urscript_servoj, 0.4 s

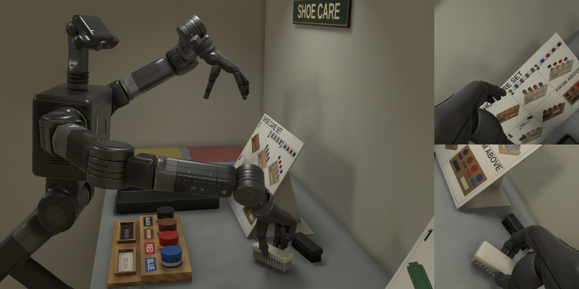R joints 94 57 -99 61 123 -56 -53, 599 -403 44, 0 0 -100, 70 71 0, 28, tips 16 25 124, 23 68 125, 6 68 125, -10 41 57, -21 41 52. L joints 122 18 -75 92 80 -101 72, 481 12 353, 0 0 -100, -100 0 0, 96, tips 15 12 123, 21 -106 124, 4 -106 125, -13 -107 122, -28 -104 102. Torso joints 234. Base. Camera 491 -1529 602, -2 97 -25, 100 2 0
servoj([1.6486, 0.9883, -1.7200, 1.0562, 2.1542, -0.9721, -0.9266]) # right
rq_move(181) # right
set_thumb([0.016, 0.025, 0.124]) # right
set_index([0.023, 0.068, 0.125]) # right
set_middle([0.006, 0.068, 0.125]) # right
set_ring([-0.010, 0.041, 0.057]) # right
set_little([-0.021, 0.041, 0.052]) # right
servoj([2.1314, 0.3122, -1.3172, 1.6048, 1.4019, -1.7712, 1.2541]) # left
rq_move(0) # left
set_thumb([0.015, 0.012, 0.123]) # left
set_index([0.021, -0.106, 0.124]) # left
set_middle([0.004, -0.106, 0.125]) # left
set_ring([-0.013, -0.107, 0.122]) # left
set_little([-0.028, -0.104, 0.102]) # left
set_torso([0.234])
set_base([0.000, 0.000, 0.0000])

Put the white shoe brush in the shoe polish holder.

servoj([1.8247, 1.1716, -1.8043, 1.3507, 2.0363, -0.9585, -0.6768]) # right
rq_move(220) # right
set_thumb([0.019, 0.059, 0.110]) # right
set_index([0.022, 0.050, 0.120]) # right
set_middle([0.005, 0.050, 0.118]) # right
set_ring([-0.011, 0.042, 0.056]) # right
servoj([2.1340, 0.3114, -1.3160, 1.6049, 1.4030, -1.7731, 1.2549]) # left
set_base([0.000, 0.000, -0.0001])
